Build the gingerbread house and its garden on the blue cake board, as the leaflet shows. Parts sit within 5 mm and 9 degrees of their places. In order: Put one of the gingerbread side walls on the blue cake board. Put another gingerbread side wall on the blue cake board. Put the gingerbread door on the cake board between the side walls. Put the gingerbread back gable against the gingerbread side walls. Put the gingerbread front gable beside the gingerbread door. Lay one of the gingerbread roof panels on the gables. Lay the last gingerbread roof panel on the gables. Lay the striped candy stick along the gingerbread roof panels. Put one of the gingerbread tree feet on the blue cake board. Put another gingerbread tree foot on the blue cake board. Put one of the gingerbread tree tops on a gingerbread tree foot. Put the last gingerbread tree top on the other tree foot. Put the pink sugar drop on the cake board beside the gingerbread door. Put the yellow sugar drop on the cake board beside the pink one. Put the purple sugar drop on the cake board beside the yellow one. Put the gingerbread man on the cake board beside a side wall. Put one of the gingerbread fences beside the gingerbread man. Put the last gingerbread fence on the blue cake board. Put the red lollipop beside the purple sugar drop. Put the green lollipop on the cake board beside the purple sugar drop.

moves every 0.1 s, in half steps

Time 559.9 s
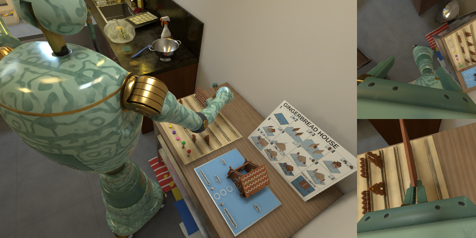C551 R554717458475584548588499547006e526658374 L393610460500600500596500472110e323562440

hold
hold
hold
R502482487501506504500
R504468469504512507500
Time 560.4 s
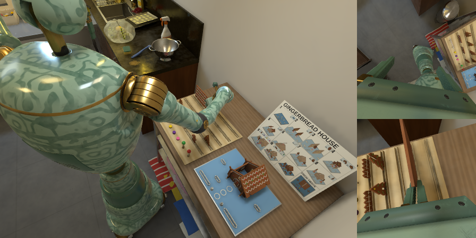C551 R554715457475584549589500546006e526659372 L393610460500600500596500472110e323562440

R507470444505520513500
R508480427506526519500
R508486419506530521500e490522410
R508488417507532523500e482518412
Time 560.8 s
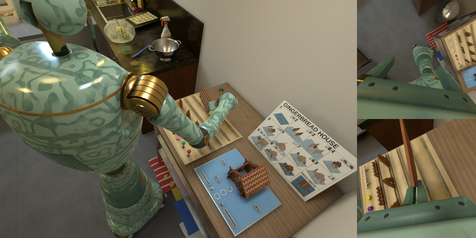C551 R556710443476579556595509529006e525663355 L393610460500600500596500472110e323562440

R510486416507532523500e480512412
R512486416507532523500
R512486416506532521500
R512486416506532521500
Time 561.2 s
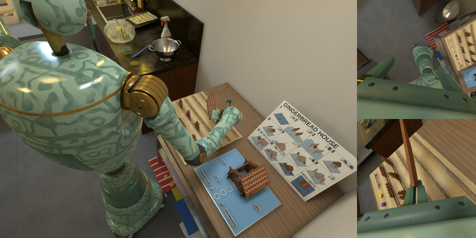C551 R558707426479572566597523506006e521665337 L393610460500600500596500472110e323562440

R510486416507532523500
R510486416507532523500e462500434
R512486416506532521500
R512486416506532521500
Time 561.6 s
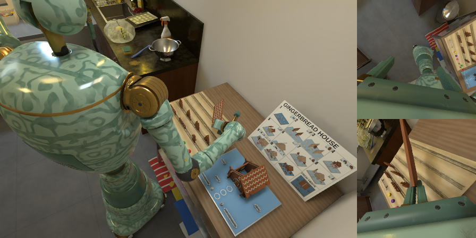C551 R560704407485566573591538485006e513664322 L393610460500600500596500472110e323562440

R514486416506532521500
R514488416506532521500
R514488418506532521500e460490455
R514486418506532521500e461488459
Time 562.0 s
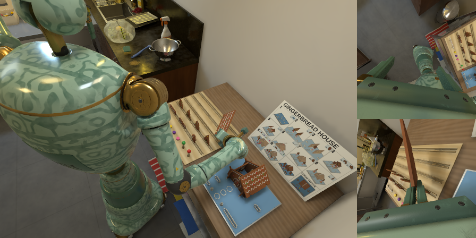C551 R563701389493561579578552466006e504662310 L393610460500600500596500472110e323562440

R514486416506530521500e463484458
R514486416506530521500e465482460
R514488416506532521500e466482464
R514488416506532521500e467482466
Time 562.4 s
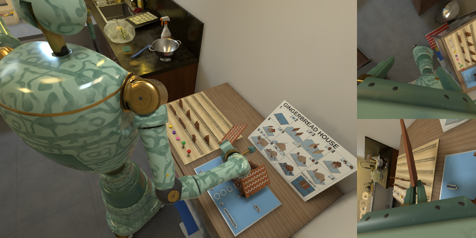C551 R566698371503557582560565453006e497658302 L393610460500600500596500472110e323562440

R513488414506532521500
R515492413506532519500
R520506414505528517500
R521524420505522515500
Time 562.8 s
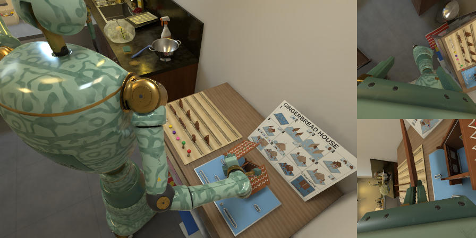C551 R569697353514554583538574445006e491654296 L393610460500600500596500472110e323562440

R519536441502514510500
R515536462501508504500
R509524482
R505510493
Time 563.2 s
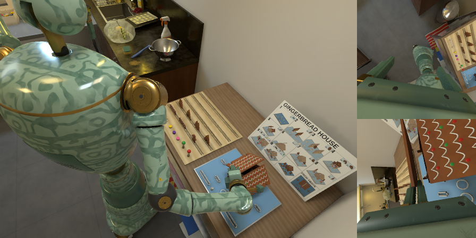C551 R572704343517554583530577444006e493654296 L393610460500600500596500472110e323562440

R502502500
R500500500
hold
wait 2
R501508494500500498500
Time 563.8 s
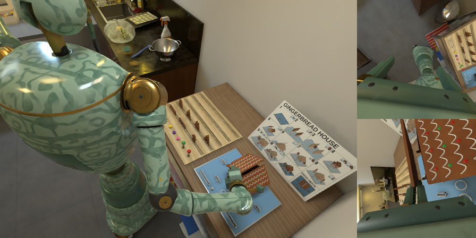C551 R572705343517554582530577443006e493654297 L393610460500600500596500472110e323562440

R502514487499500496500
R502514489
R501508494
R500506498
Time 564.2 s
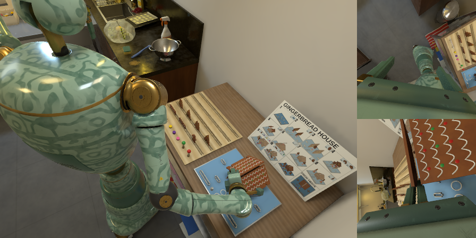C551 R572707341518554582531576443006e494655298 L393610460500600500596500472110e323562440

R500506500
R500508502
R500506502
R498506500
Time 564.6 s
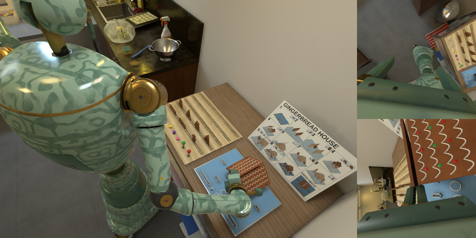C551 R572709341518554582531576443006e494656298 L393610460500600500596500472110e323562440

R498506500
R498508500
R500506500
R500506500
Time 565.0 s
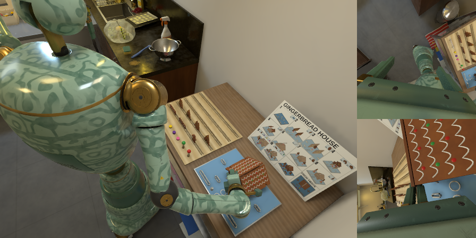C551 R572711341518554582531576443006e494657299 L393610460500600500596500472110e323562440

hold
R498502500
hold
hold
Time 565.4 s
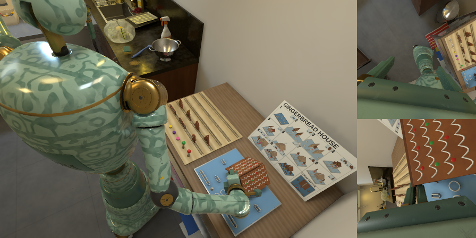C551 R572711341519554582531576443006e494657299 L393610460500600500596500472110e323562440

R500500500
R500500500500500500500
hold
R500500500500500500512
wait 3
R497498496
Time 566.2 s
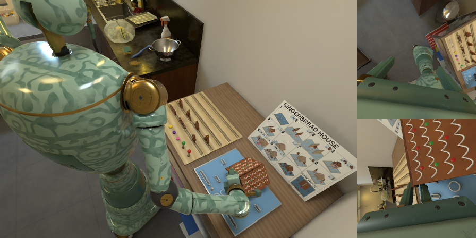C551 R572711341519554582531576443018e494657299 L393610460500600500596500472110e323562440

R483496487
R468492474
R458486465
R455482468500498500506
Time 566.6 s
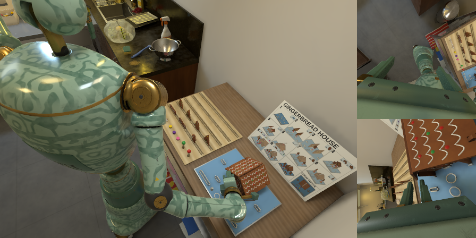C551 R566710337519554582531576443018e488655296 L393610460500600500596500472110e323562440

R456480507495490495500
R461480551490478490500e473500499
R460490577487472488500
R460498584485470487500
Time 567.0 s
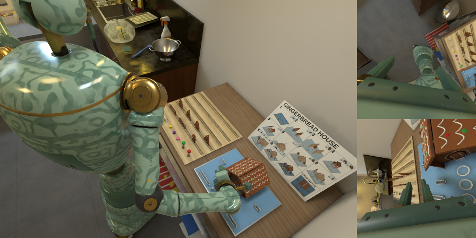C551 R558706344512559580543570443024e482655296 L393610460500600500596500472110e323562440

R458502586485468487500
R456504584485468487500
R458504584485468487500
R457504582483468487500e514516518
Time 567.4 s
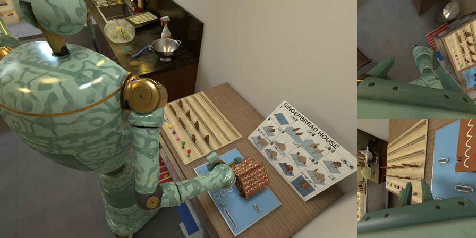C551 R549707363500567574562558447024e482657298 L393610460500600500596500472110e323562440

R455504582483468485500
R455502580485468485500
R454502578485468487500
R452504577483468487500
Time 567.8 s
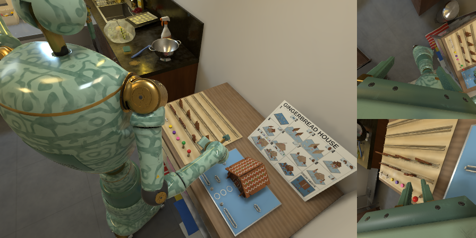C551 R540708380491576564579544458024e487660302 L393610460500600500596500472110e323562440

R452504575483470487500e531520535
R449502573485470487500e531524541
R447502574485468487500e536522546
R447502572483468485500e541522551
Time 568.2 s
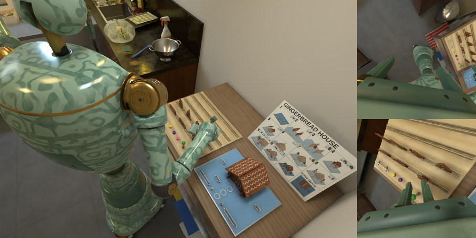C551 R529709397486584552591532472024e494665310 L393610460500600500596500472110e323562440

R447502570483468485500e540520557
R444504566483468487500e537522564
R442502567483468487500e533520573
R440502565485470487500e528520580
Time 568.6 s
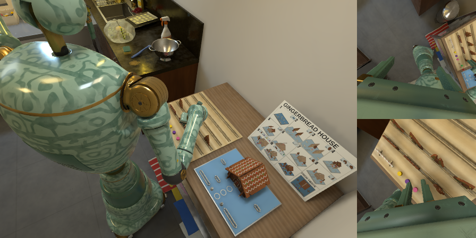C551 R518710412485592537598520491024e502669324 L393610460500600500596500472110e323562440

R440502565485470487500e519518586
R439502563485468485500e511518594
R437500564483468485500e499514598
R435500562483468487500e489510600
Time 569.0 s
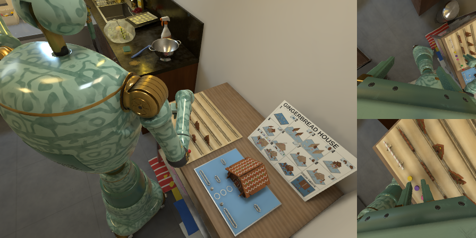C551 R505711426488597522599509512024e505673344 L393610460500600500596500472110e323562440

R435500562485470487500e482506602
R437502562485470487500e473502601
R437508564485470487500
R441518561485470487500
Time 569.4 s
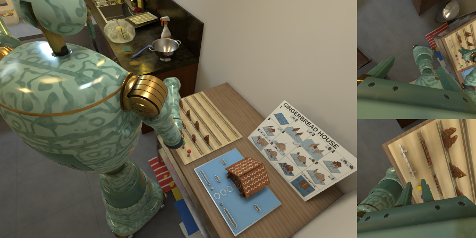C551 R491712440494599508594503534024e500673365 L393610460500600500596500472110e323562440

R451536549487476488500
R462554536490482492500
R480558520495490497500
R493552507500496500500
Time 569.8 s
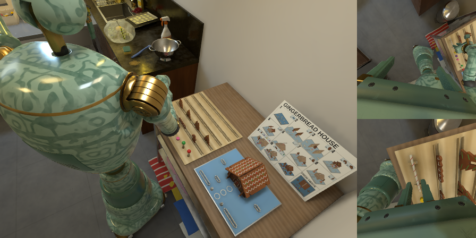C551 R483722448500600499589500546024e496671378 L393610460500600500596500472110e323562440

R498532500
R500514498
R500504498
hold
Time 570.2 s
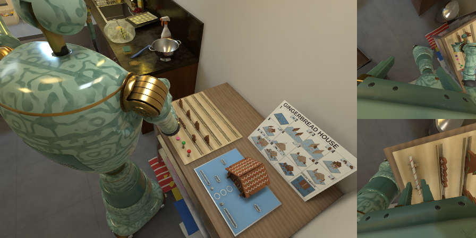C551 R483726449500600500588500547024e496671378 L393610460500600500596500472110e323562440

hold
R500516500500498500497
R500532500
R500534500502500500497
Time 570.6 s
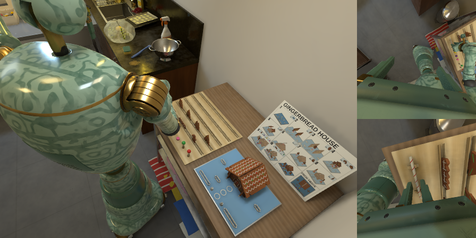C551 R482730449500600500588500548021e496671378 L393610460500600500596500472110e323562440

R500526500
hold
hold
hold
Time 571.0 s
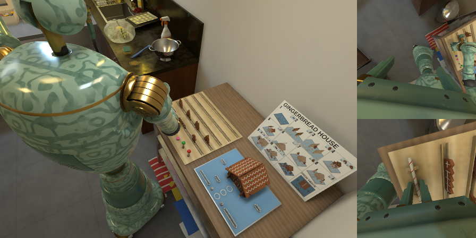C551 R483733449500600501588500547018e496671378 L393610460500600500596500472110e323562440

R500500498500500500497
hold
R500500500500500500497
hold
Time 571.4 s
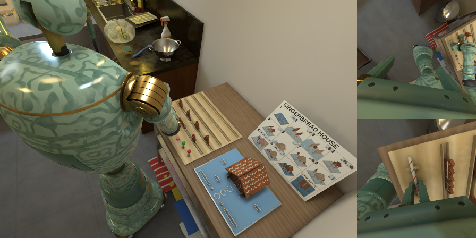C551 R483733449500600500588500547012e497671378 L393610460500600500596500472110e323562440

R500498500500500500497
hold
R500500500500500500497
hold
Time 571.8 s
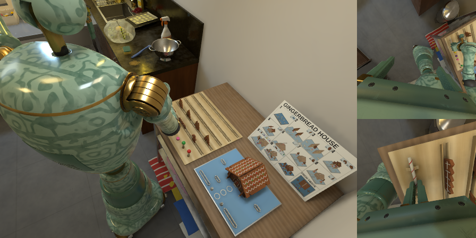C551 R483733449500600500588500547007e496671378 L393610460500600500596500472110e323562440

hold
R500500498
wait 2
R500486500
R502468498
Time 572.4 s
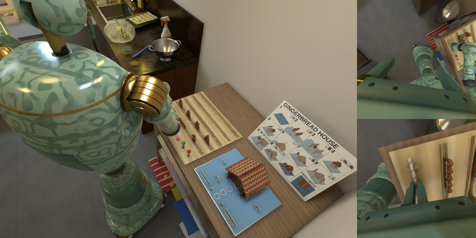C551 R483732449500600500588500547007e496671378 L393610460500600500596500472110e323562440

R510450490500504500500
R524442477500510500500
R546450454500518500500
R567466436498526500500
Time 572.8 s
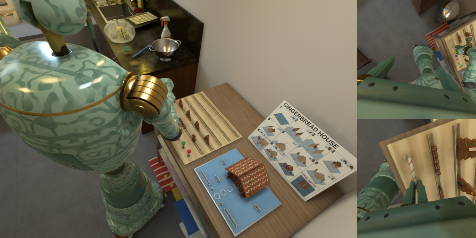C551 R489721442500600501592500539007e498672372 L393610460500600500596500472110e323562440

R577478425498530500500
R577482425498532500500
R577482425498532500500
R577480425498532500500
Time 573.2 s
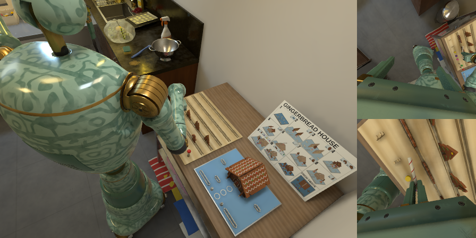C551 R505716426499600501599500517007e505673356 L393610460500600500596500472110e323562440

R578480423498532498500
R578480423498532498500
R579482425500532500500e523486432
R577482425500532500500e519482433
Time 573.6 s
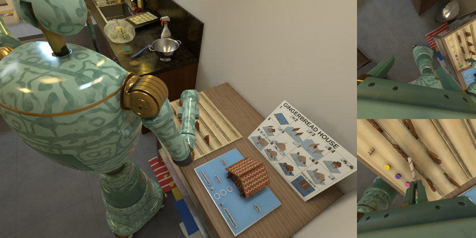C551 R522712410500600501600500493007e510671341 L393610460500600500596500472110e323562440

R577480425498532500500e520478437
R577480425498532500500e521476441
R577482425498532500500e517476442
R577480425498532500500e514476446
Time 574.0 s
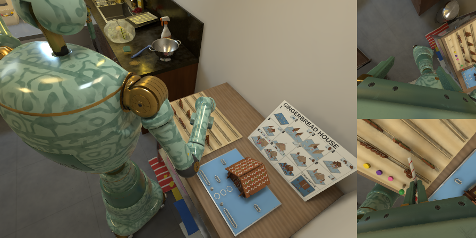C551 R538708394500600500595501470007e514666328 L393610460500600500596500472110e323562440

R579480425500532498500e511476451
R577480425500530498500e509476455
R577480425498530500500e509476462
R577480425498532500500e508478468
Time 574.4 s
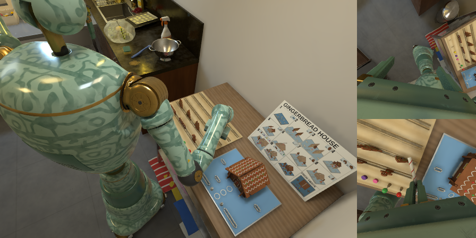C551 R554704377499600500586501449007e516661318 L393610460500600500596500472110e323562440

R577482425498532498500e509480472
R575480426500530498500e512480477
R577480425500530498500e513480481
R577480425498532500500e516480487
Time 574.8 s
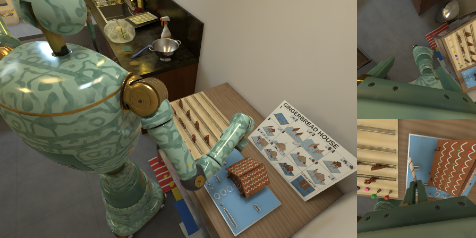C551 R570699361500600500572500431007e518657313 L393610460500600500596500472110e323562440

R577480427498532500500e521482492
R577480427500532498500e524480495
R575482428498530498500e524480497
R570484431498528498500e527480503
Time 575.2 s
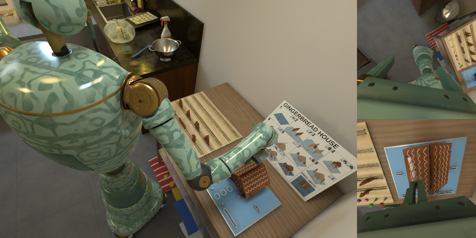C551 R586695345499600500555500416007e523652311 L393610460500600500596500472110e323562440

R551498449500522498500e518490509
R533512469500514498500e508500511
R516514487
R504508497
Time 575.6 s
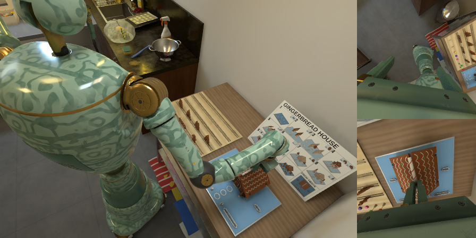C551 R592697340500600500547500412007e525651313 L393610460500600500596500472110e323562440

hold
R500502500
R500502500
hold
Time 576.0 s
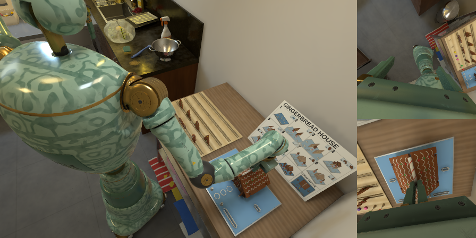C551 R592698340500600500547500412007e525651313 L393610460500600500596500472110e323562440

hold
hold
R500506500
R500512500500502500500
R498514500
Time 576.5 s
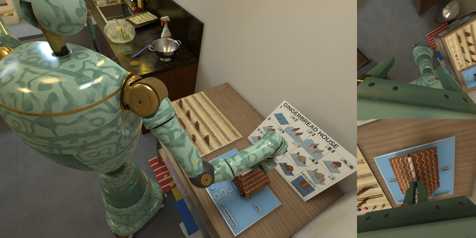C551 R592699340500600500547500412007e525652314 L393610460500600500596500472110e323562440

R498510500
R498508500
R500506500
R500504498
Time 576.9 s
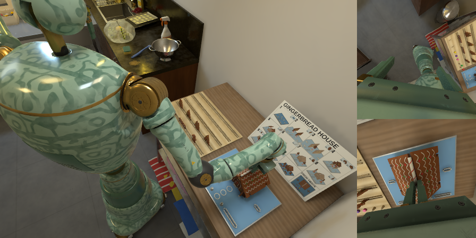C551 R592701340500600500547500412007e525653314 L393610460500600500596500472110e323562440

R500504498
hold
hold
hold
R500500500500500500513
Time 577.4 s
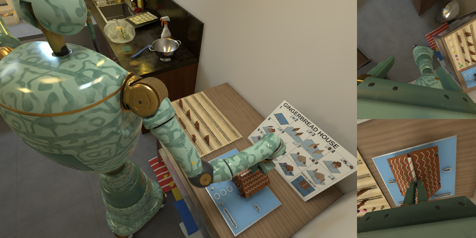C551 R592701340500600500547500412007e524653314 L393610460500600500596500472110e323562440

hold
hold
R500498500
R498486500
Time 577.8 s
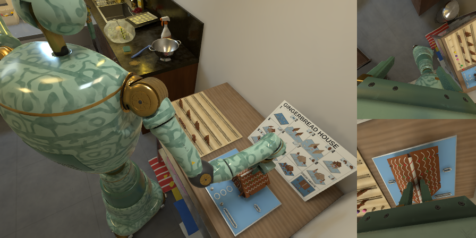C551 R592701340500600500547500412020e524653314 L393610460500600500596500472110e323562440

R498468500
R485466519500492500500
R465480552500480502500
R448496578500472502480e494512509
